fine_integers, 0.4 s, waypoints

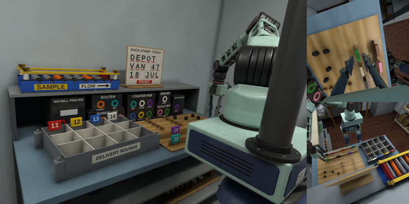R 438 -465 869, 0 0 -100, -100 2 0, 33. Base. Camera -196 522 1171, 75 -62 -23, -62 -78 9
43802,-46470,86936,-21923,22477,31,3297,0,0,0

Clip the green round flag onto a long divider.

44025,-46466,83554,-22012,22435,-84,2693,-4,-3,-1
